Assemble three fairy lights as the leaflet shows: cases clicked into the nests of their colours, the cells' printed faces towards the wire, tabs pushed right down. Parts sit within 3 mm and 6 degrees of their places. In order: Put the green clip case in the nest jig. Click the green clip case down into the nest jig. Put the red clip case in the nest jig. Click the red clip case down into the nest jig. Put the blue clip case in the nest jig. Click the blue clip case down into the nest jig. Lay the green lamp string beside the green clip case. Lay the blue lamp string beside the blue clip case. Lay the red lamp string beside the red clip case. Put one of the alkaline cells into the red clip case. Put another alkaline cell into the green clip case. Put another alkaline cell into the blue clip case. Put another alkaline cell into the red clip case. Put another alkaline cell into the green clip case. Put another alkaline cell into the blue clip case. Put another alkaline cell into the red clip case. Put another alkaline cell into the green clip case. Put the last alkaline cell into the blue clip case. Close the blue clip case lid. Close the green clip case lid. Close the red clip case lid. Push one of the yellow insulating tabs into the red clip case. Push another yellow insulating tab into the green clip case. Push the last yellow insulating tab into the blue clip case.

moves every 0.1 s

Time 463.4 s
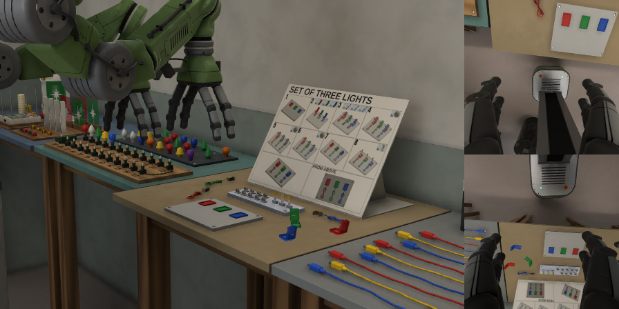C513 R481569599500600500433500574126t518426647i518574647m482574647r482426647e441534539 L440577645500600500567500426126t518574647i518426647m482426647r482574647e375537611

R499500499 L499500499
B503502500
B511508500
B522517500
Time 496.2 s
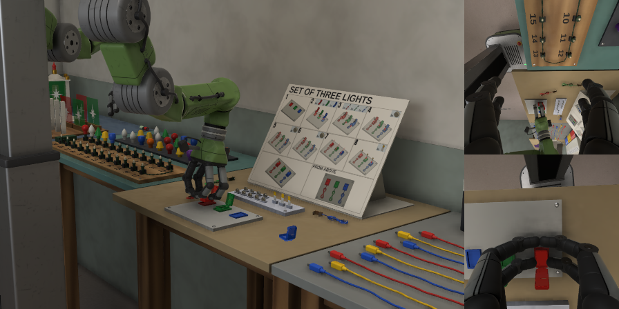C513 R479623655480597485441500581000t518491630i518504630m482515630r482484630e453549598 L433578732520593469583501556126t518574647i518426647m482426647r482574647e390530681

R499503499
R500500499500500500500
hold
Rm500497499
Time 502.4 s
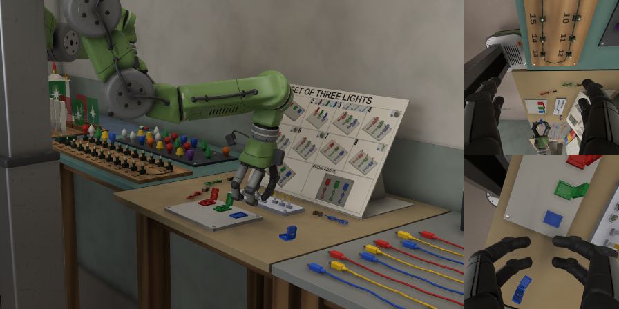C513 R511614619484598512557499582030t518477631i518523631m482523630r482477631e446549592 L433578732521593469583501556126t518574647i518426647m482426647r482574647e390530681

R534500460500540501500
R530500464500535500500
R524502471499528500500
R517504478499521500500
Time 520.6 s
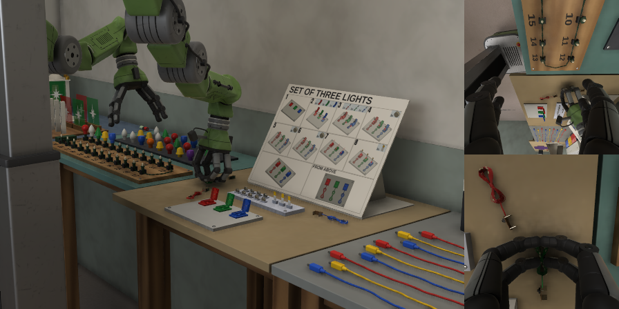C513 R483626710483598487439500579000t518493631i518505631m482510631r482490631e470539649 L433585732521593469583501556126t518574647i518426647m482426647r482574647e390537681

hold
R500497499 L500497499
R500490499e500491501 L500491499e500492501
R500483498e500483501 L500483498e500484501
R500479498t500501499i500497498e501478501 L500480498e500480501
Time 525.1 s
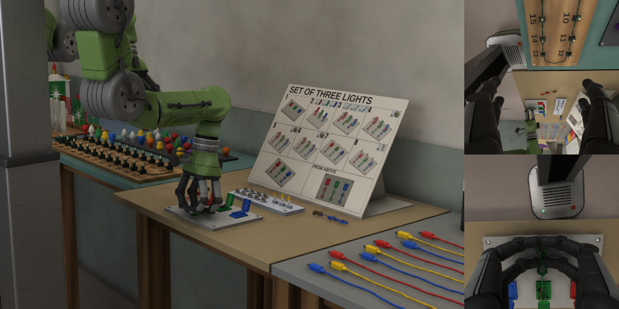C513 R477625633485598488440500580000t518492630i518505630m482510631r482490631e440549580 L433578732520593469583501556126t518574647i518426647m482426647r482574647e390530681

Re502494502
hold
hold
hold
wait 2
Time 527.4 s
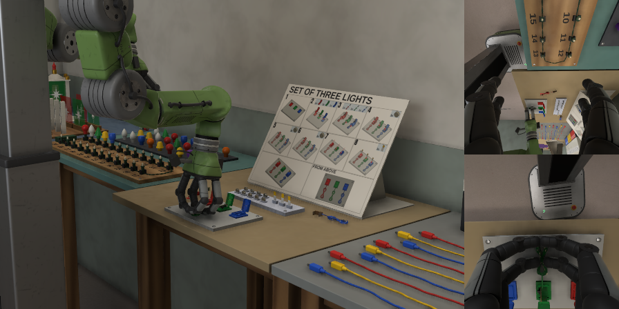C513 R477625633485598487440501580000t518492630i518505630m482510631r482490631e441548581 L433578732520593469583501556126t518574647i518426647m482426647r482574647e390530681

hold
R500499500500500501500
hold
hold
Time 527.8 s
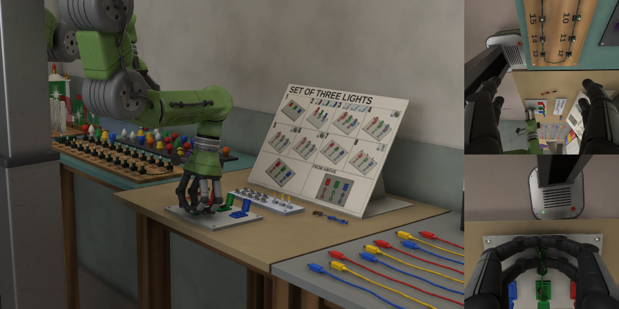C513 R477625633484598487440501580000t518492630i518505630m482510631r482490631e441548581 L433578732520593469583501556126t518574647i518426647m482426647r482574647e390530681

R499501499
hold
Rt500502499
R500500500
hold
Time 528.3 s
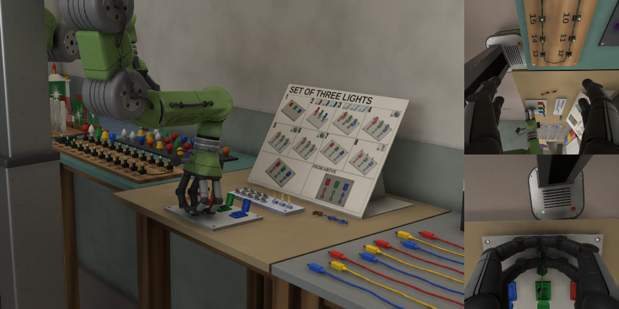C513 R477625633484598487440501580000t518492630i518505630m482510631r482490631e441549581 L433578732520593469583501556126t518574647i518426647m482426647r482574647e390530681

Rm500497498
Rr500503498
Rt500498500i500502500m500500499r500501499
Rt500493500i500509500m500504499r500496499
Rt500490500i500513500m500507500r500493500
Rm500507500r500492500
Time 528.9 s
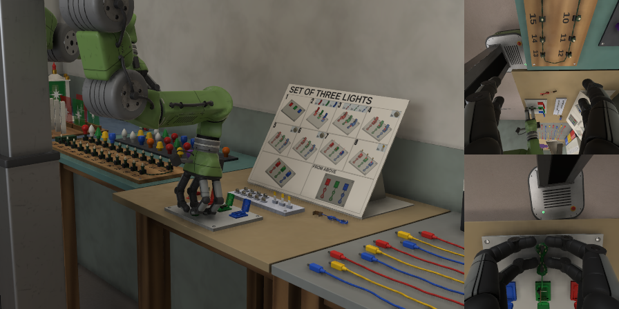C513 R477625633484598487440501580015t518484630i518514630m482515630r482485630e441549582 L433578732520593469583501556126t518574647i518426647m482426647r482574647e390530681

Rr500495500
Rt500499500r500498500
hold
R499499499
R499494499
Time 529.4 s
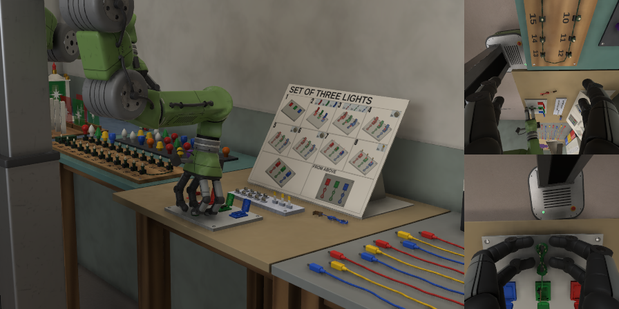C513 R477625633484598487440501580021t518482630i518518630m482518630r482482630e441548581 L433578732520593469583501556126t518574647i518426647m482426647r482574647e390530681

R500488499
R500486499
R500488499
R499493500
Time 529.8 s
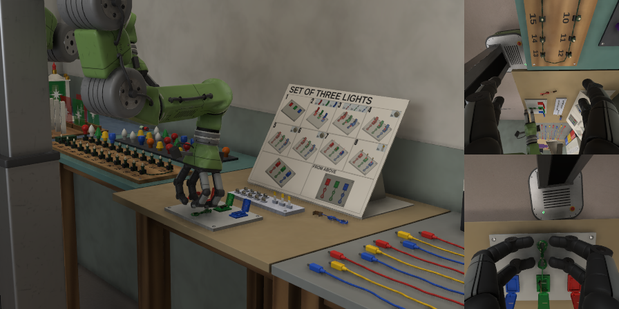C513 R477620633484598487440500580021t518482630i518518630m482518630r482482630e441547581 L433578732520593469583501556126t518574647i518426647m482426647r482574647e390530681

hold
hold
R500500499
R500499499t500499500i500501500m500501500r500499500
R501493499
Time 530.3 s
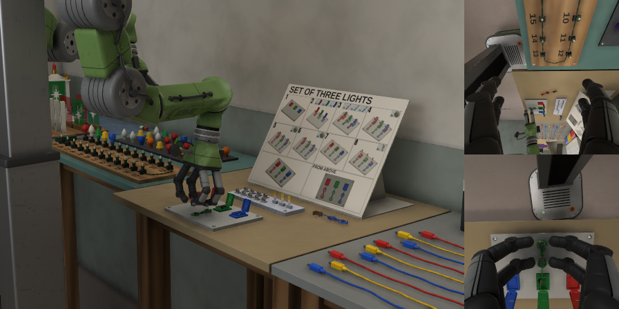C513 R477620633484598487440501580021t518482630i518519630m482518630r482482630e441547581 L433578732520593469583501556126t518574647i518426647m482426647r482574647e390530681

R503488499500498500500
R511486498499493500500
R521487497499488500500
R531492497500483500500
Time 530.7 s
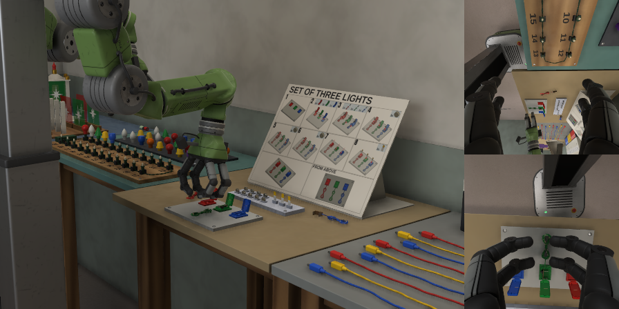C513 R481615633485598485433501574022t518481630i518519631m482519630r482481630e442546583 L433578732521593469583501556126t518574647i518426647m482426647r482574647e390530681

R540497497500478499500
R548499496499473499500
R553499495499470499500e521495523 Le500501500
R556499494500468499500
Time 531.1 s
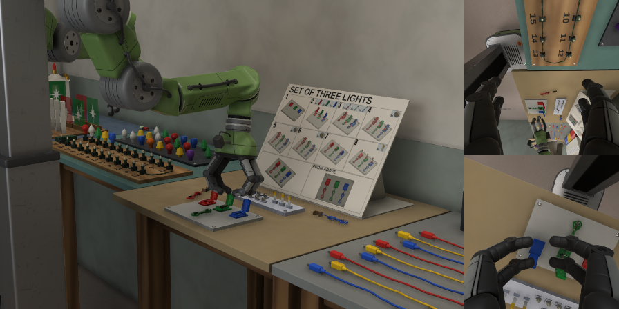C513 R500614631491598480411501546023t518481630i518519631m482519630r482481630e449545592 L433578732520593469583501556126t518574647i518426647m482426647r482574647e390530681

R557500494500467498500
R557500494500467498500
R556499494500467498500
R556499494500467498500
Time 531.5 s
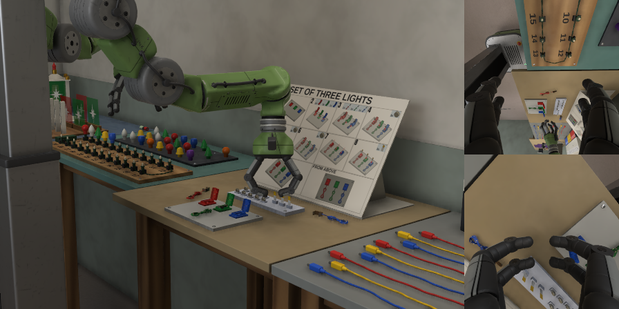C513 R524614629501598479400502501023t518481630i518519631m482519630r482481630e459544599 L433578732521593469583501556126t518574647i518426647m482426647r482574647e390530681

R557500494500467497500
R556499494501469497500
R553500494501470498500
R546500495501473498500
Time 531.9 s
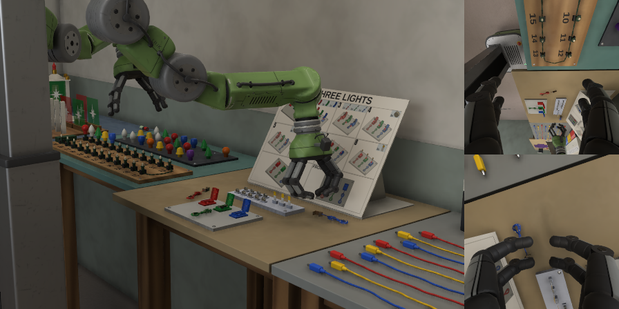C513 R550614626513598483411504454023t518481630i518519631m482519630r482481630e474542604 L433578732521593469583501556126t518574647i518426647m482426647r482574647e390530681

R538502496501477498500
R528509497501484498500
R518516498500489499500
R508517499
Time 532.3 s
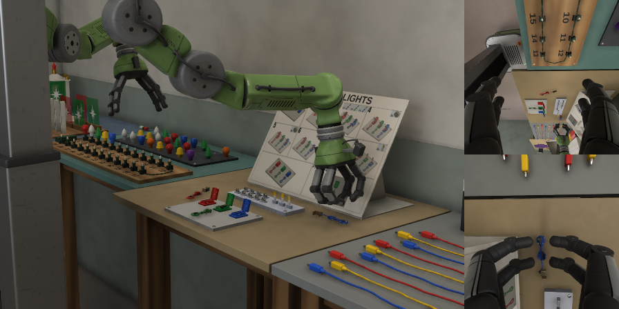C513 R560618625517598487423504437023t518481630i518519631m482519630r482481630e480541605 L433578732520593469583501556126t518574647i518426647m482426647r482574647e390530681

R502513500
R499507500
hold
hold
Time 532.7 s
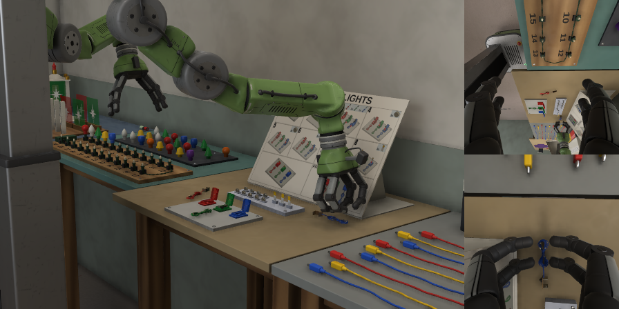C513 R561621625517598487424505436023t518481630i518519631m482519630r482481630e481542605 L433578732520593469583501556126t518574647i518426647m482426647r482574647e390530681

hold
hold
hold
R498499500
hold
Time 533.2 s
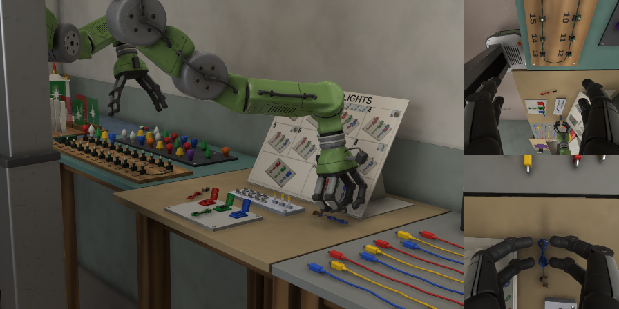C513 R561621625517598487424505436023t518481630i518519631m482519630r482481630e481542605 L433578732520593469583501556126t518574647i518426647m482426647r482574647e390530681

hold
hold
R500506499499499502500
R501513498497499503500
R500515498498500503500
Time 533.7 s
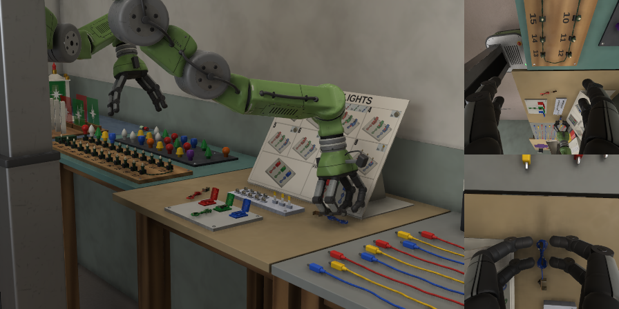C513 R561625625514598485424501435023t518481630i518519631m482519630r482481630e484541607 L433578732520593469583501556126t518574647i518426647m482426647r482574647e390530681

R500512499
R499507499
R499501499500500500500
hold
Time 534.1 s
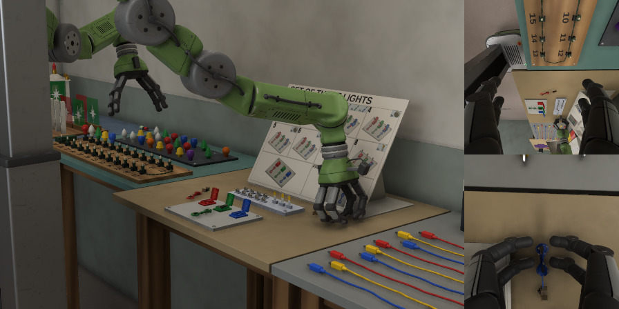C513 R561628625513598485424500435023t518481630i518519631m482519630r482481630e485541607 L433578732520593469583501556126t518574647i518426647m482426647r482574647e390530681

hold
Rt500503500i500497500m500498500r500503500
R500500500t500505500i500495500m500495500r500505500
Rt500505500i500495500
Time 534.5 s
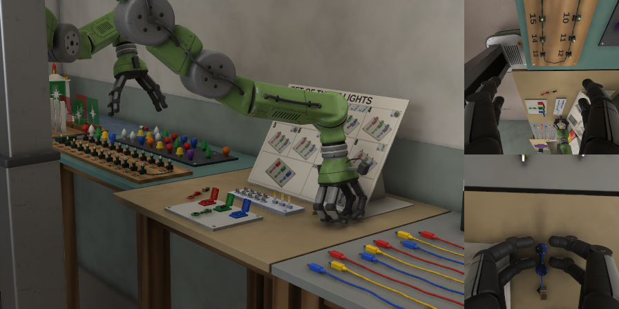C513 R561628625513598485424500435018t518484630i518517631m482517630r482483630e485541607 L433578732520593469583501556126t518574647i518426647m482426647r482574647e390530681

Rt500504500i500495500m500495500r500505500
Ri500495500m500495500r500505500
Rt500503500i500495500m500495500r500505500
Rt500503500i500495500m500495500r500505500
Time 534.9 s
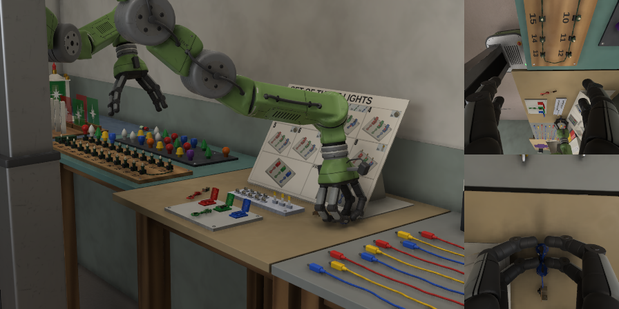C513 R561628625513598485424500435007t518488630i518511631m482511630r482489631e485541607 L433578732520593469583501556126t518574647i518426647m482426647r482574647e390530681

Rt500504500i500495500m500498500r500502500
Rt500504500i500495500m500501500r500499500
Rt500504500i500496500
Rt500504500
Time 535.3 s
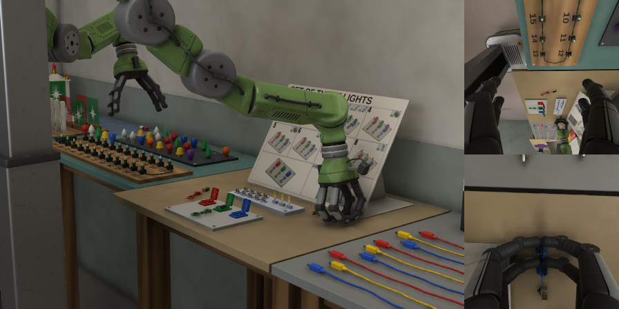C513 R561628625513598485424500435000t518493631i518506631m482511631r482489631e485541607 L433578732520593469583501556126t518574647i518426647m482426647r482574647e390530681

Rt500500499i500498499m500497499r500503499
R499498500t500500498i500497497m500496498r500504498
R499493500t500501498i500496497m500495498r500505498
R499485499i500496498
R499476499
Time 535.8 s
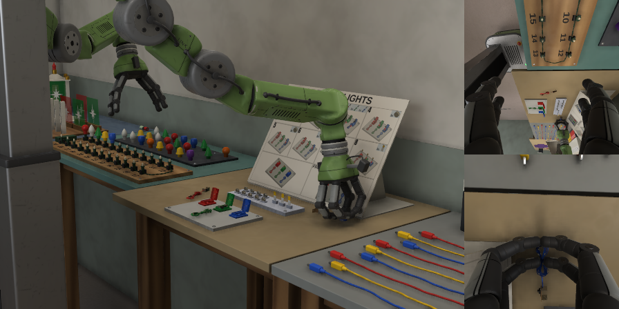C513 R561625625513598485424500435000t518492630i518505630m482510630r482490630e484541607 L433578732520593469583501556126t518574647i518426647m482426647r482574647e390530681

R497470500500502500500
R488472501499508500500
R478478503499515500500
R467487504500523500500
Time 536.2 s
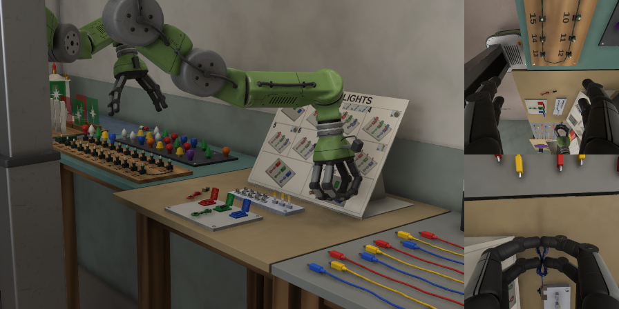C513 R557614625512598483417500444000t518492630i518505630m482510631r482490631e479540606 L433578732520593469583501556126t518574647i518426647m482426647r482574647e390530681

R458495505500529500500
R449500507500535501500
R443500508500539501500
R440500507500541501500
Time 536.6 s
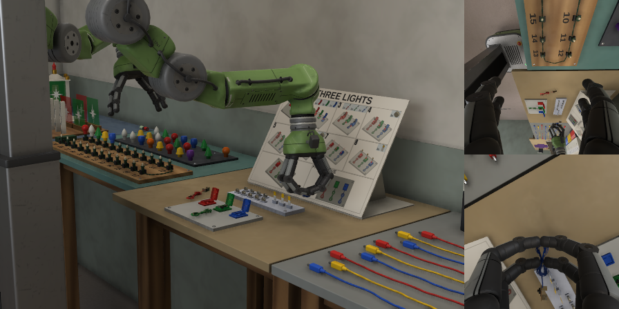C513 R537613628503598480401501487000t518492630i518505630m482510631r482490631e468543603 L433578732520593469583501556126t518574647i518426647m482426647r482574647e390530681

R440500507500541501500
R440501507500542501500
R440501506500542501500i500498498
R442501501500539501500
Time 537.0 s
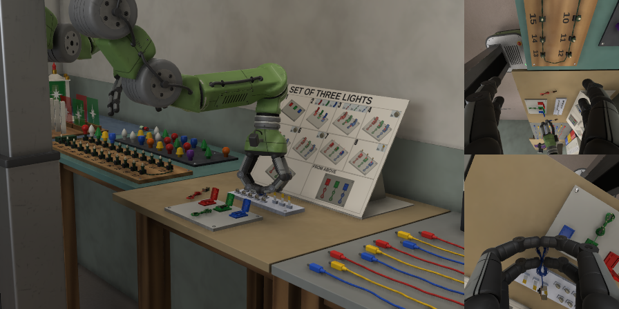C513 R512613631492598481410501544000t518492630i518505630m482510631r482490631e456545597 L433578732520593469583501556126t518574647i518426647m482426647r482574647e390530681

R445501495500534501500t500501499
R452501485500527501500
R459501477501519501500
R469504475501512501500i500498499
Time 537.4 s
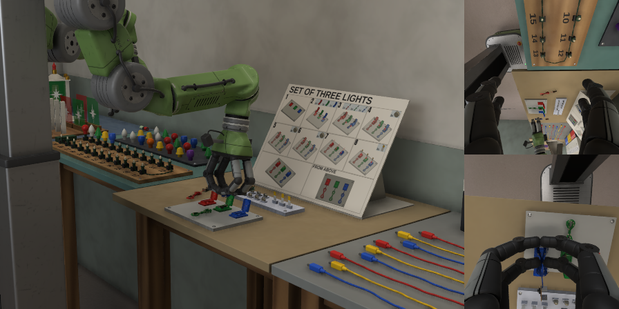C513 R492613627486598486434501575000t518492630i518505630m482510631r482490631e442545587 L433578732520593469583501556126t518574647i518426647m482426647r482574647e390530681

R477508478500508501500
R487516486
R495522494
R499521499500500501500
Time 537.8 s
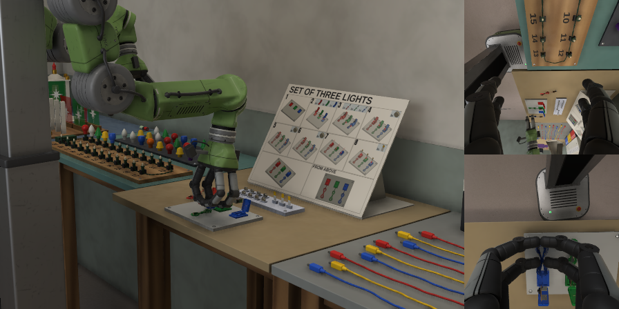C513 R486620620484598487440500580000t518492630i518505630m482510631r482490631e436546583 L433578732521593469583501556126t518574647i518426647m482426647r482574647e390530681

R500515500
R500508499
hold
hold
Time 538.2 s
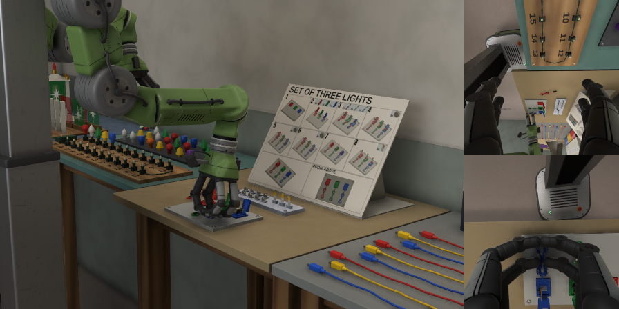C513 R486623621483598487440500580000t518492630i518505630m482510631r482490631e436547583 L433578732520593469583501556126t518574647i518426647m482426647r482574647e390530681

hold
hold
R499502500502501498500
R499504500503501497500
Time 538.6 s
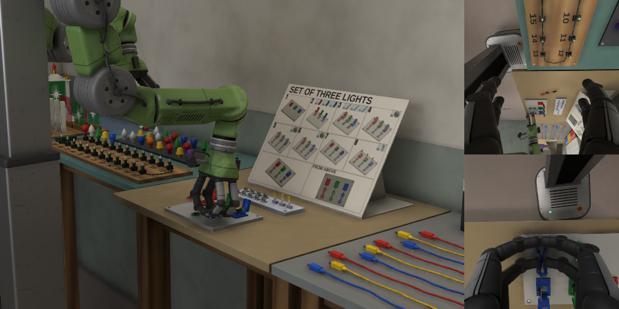C513 R486623621484598488440500580000t518492630i518505630m482510631r482490631e436547582 L433578732520593469583501556126t518574647i518426647m482426647r482574647e390530681

R499505499
R500504499
R500503499i500497499
R499502499
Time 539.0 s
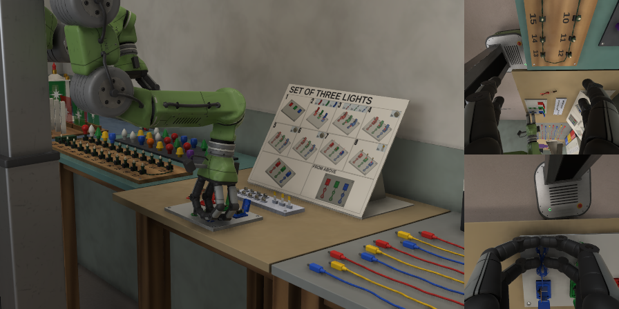C513 R486625621486598490440499580000t518492630i518505630m482510631r482490631e435547582 L433578732520593469583501556126t518574647i518426647m482426647r482574647e390530681

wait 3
Ri500498499
hold
R500500499500499500500
hold
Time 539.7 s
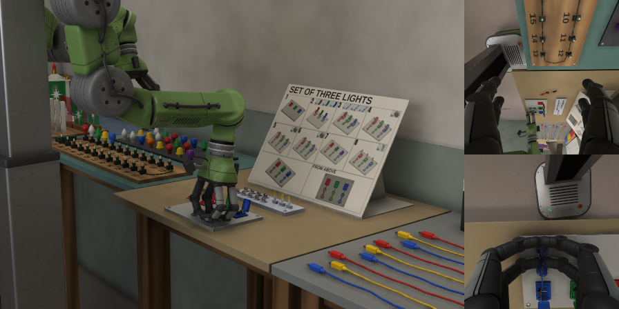C513 R486625621486598490440499580000t518492630i518505630m482510631r482490631e435547582 L433578732520593469583501556126t518574647i518426647m482426647r482574647e390530681

R501499500500499501500
hold
R500500500
R499501499
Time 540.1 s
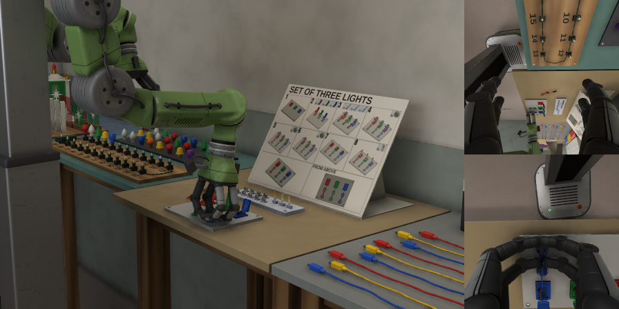C513 R486625621485598490439499580000t518492630i518505630m482510630r482490631e435547582 L433578732520593469583501556126t518574647i518426647m482426647r482574647e390530681

R499501499
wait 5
R499501499
hold
hold
hold
Rt500500499i500500499m500497499r500503499
Rt500496500i500505500m500502499r500498499
